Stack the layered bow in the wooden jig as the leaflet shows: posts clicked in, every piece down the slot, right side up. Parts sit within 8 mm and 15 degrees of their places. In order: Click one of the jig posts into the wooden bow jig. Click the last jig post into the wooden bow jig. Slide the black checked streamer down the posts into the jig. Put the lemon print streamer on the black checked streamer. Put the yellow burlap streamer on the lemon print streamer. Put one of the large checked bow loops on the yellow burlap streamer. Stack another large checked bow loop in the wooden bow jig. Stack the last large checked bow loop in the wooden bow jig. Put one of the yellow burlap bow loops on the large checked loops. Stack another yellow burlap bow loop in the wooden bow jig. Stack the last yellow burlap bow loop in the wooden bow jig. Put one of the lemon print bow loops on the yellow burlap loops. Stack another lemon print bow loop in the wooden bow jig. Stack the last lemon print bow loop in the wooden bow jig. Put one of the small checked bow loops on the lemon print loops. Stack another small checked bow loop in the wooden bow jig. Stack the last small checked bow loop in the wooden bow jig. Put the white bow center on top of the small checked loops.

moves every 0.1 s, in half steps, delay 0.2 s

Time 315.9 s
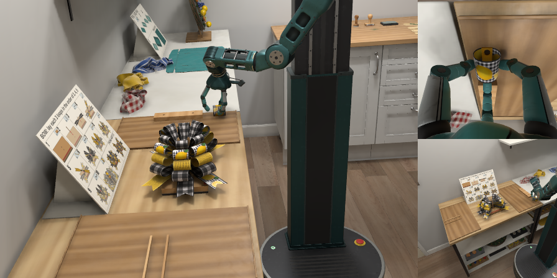C525 R488686714483599500450491414045t500468653i527516653m474515653e549622671

Rt500509497i488493495m508496497
Rt500511497i487492495m510494496
Rm507496497
hold
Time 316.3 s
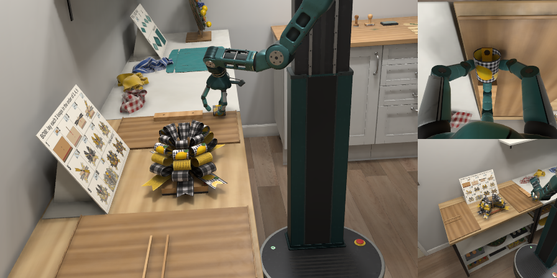C525 R489686714483599500450491414041t500468653i526515653m478513651e549622671

hold
R500494500
R500486500
R500474500
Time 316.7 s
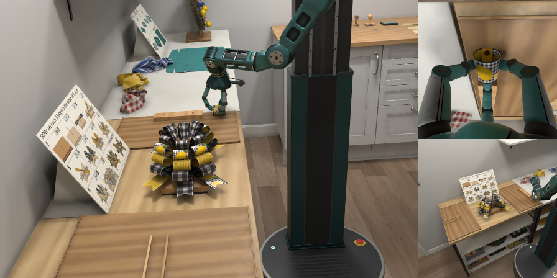C525 R489686714483599500450491414036t500469653i526515653m485509648e549622671

R500464500
R498456500
R494454499
R485454496
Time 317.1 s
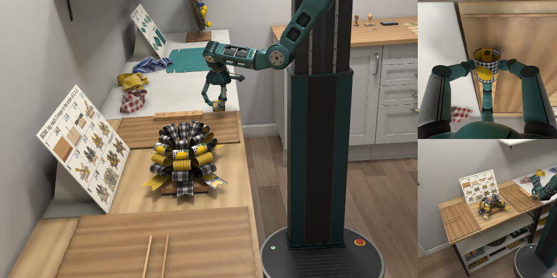C525 R489680714483598500450491414036t500469653i526515653m485509648e550622671

R473456492
R462460486500498500500
R454458483
R450458480500498500500
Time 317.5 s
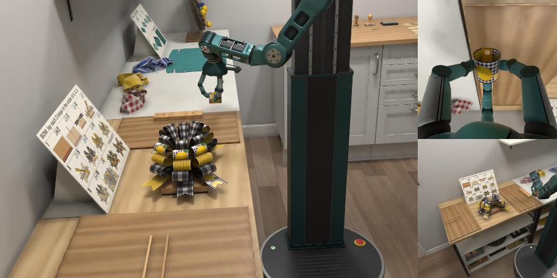C525 R484670713482598500450491414036t500469653i526515653m485509648e547620671

R451454478500498500500
R453454476
R453452474500498500500
R456452473500496500500
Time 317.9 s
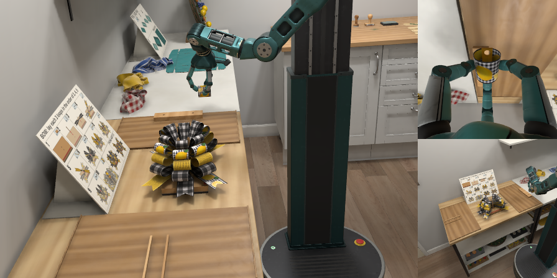C525 R474661709482598500452492413036t500469653i526515653m485509648e538614671

R458452471
R460452469500498500500
R464456472
R475468478500498500500
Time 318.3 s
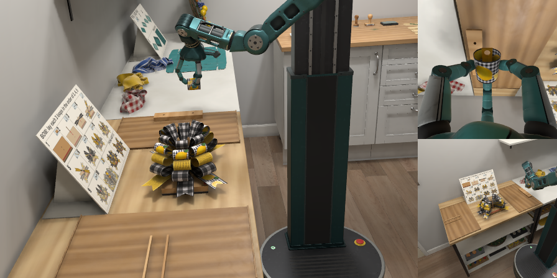C525 R465651703483598500453492412036t500469653i526515653m485509648e530607670

R484480485
R493490493
hold
hold
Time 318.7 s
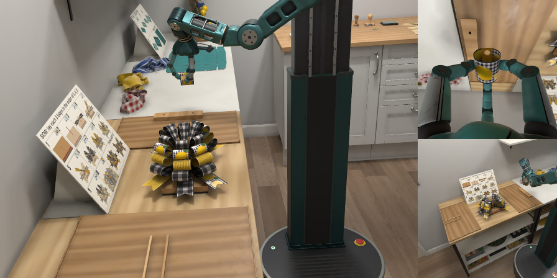C525 R460645698483598500454492412036t500469653i526515653m485509648e524601668

R502500502
B505500500
B513500500
B523500499
B533500499
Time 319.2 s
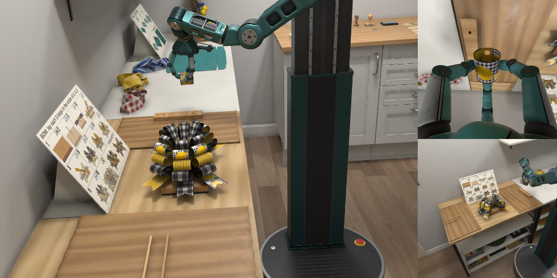C525 R460645698483598500454492412036t500469653i526515653m485509648e524601667

B542500498
R499498492 B549500498
B556500497
B562500497
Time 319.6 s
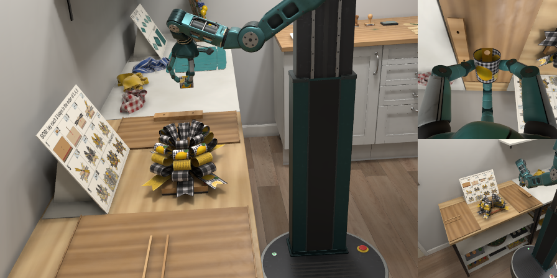C525 R460645686483598500454492412036t500469653i526515653m485509648e524601654

B566500496
B568500496
B570500497
B571500497
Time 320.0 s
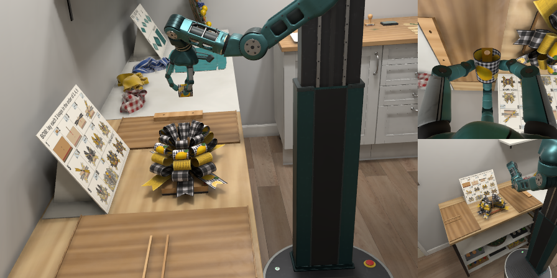C525 R460645661483598500453492412036t500469653i526515653m485509648e524601629

B570500497
B567500496
B563500497
B557500497
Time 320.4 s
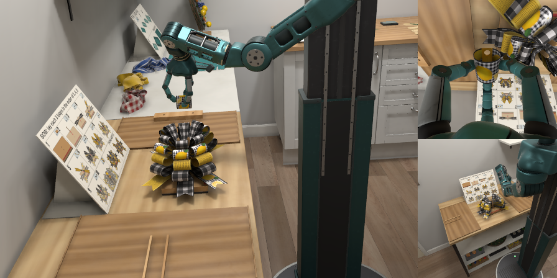C525 R460645632483598500452492412036t500469653i526515653m485509648e524601600

B551500498
B543500498
R501500504 B535500498
B526500499
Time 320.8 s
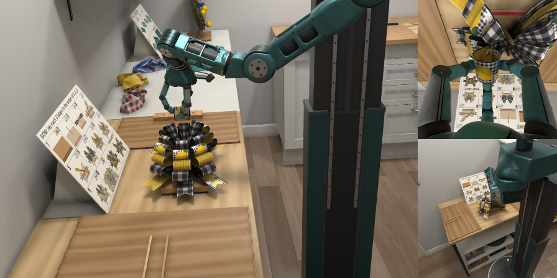C525 R460645608483598501452492413036t500469653i526515653m485509648e524601576

B516500499
B507500500
hold
hold
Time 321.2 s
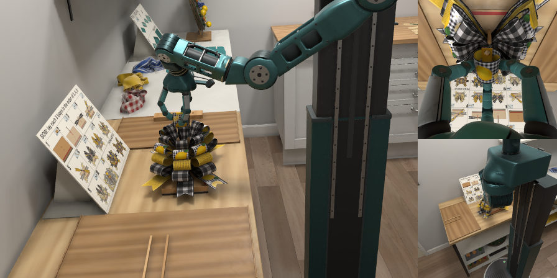C525 R460645596483598501451492413036t500469653i526515653m485509648e524601564

hold
hold
hold
R501512494 B500500500
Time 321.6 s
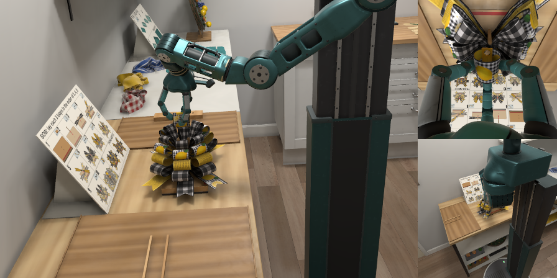C525 R460645597483598500451492413036t500469653i526515653m485509648e524601564

R499524494
R499530494
R499526494
R501516494
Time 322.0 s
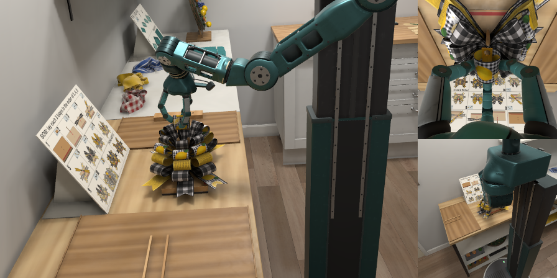C525 R460647596483598501451492413036t500469653i526515653m485509648e524602564

R501506496
hold
hold
R499506504500502502500
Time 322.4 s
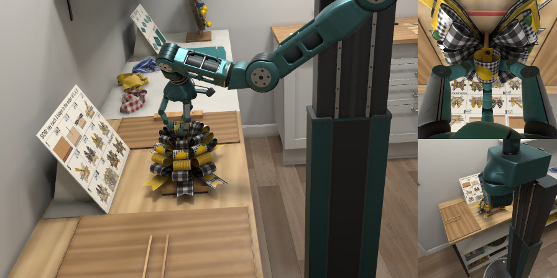C525 R460651595483598501451492413036t500469653i526515653m485509648e525603563

R499512504502504502500
R499516504502504502500
R500516502
R500518500
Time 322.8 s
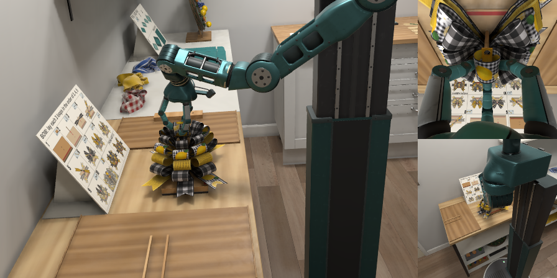C525 R460652596482598501450492414036t500469653i526515653m485509648e525603563

R502520500
R502518500
R500516500
R498510500
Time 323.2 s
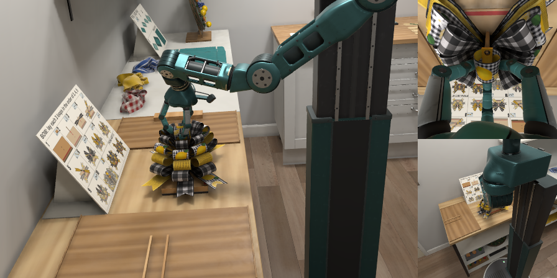C525 R460656596481598502449492414036t500469653i526515653m485509648e525603563

R500506500
hold
hold
hold
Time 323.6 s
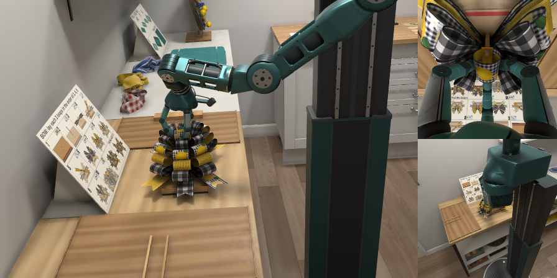C525 R460659596481598502449492414036t500469653i526515653m485509648e525604563

Rt500505498i494496498
Rt500500499i499500500
Rt500499500i501500500m499501500
R500500500t500499500i501501500m498501500
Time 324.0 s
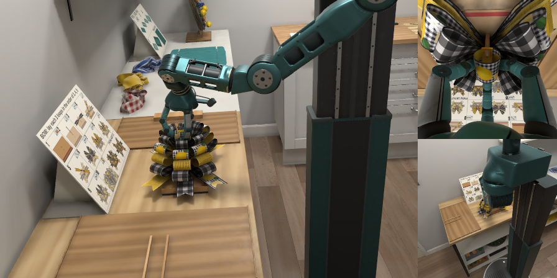C525 R460659596481598502449492414036t500468653i526515653m485509648e525604563

Rt500498500i502501499m497502500
Rt500497500i502501500
Rt500492500i507504500m488507503
Rt500494500i505503500m486508504
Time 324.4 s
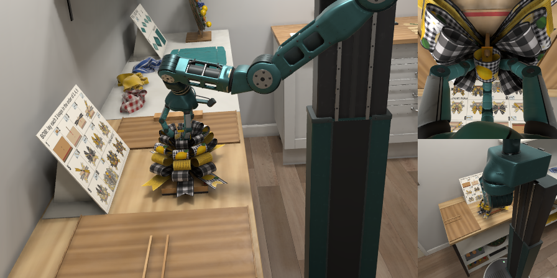C525 R460659596481598502449492414041t500466653i528516653m483510648e525604563

Rt500498500m487508504
Rm492505502
hold
hold
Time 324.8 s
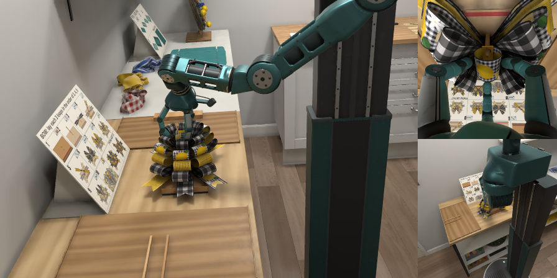C525 R460659596481598502449492414059t500460653i533519653m470517652e525604563

R495466493
R486430484t500498500i502501500m497502500
R470408461t500493500i506504500m492504500
R456406434498500500500t500487500i511506500m488507500
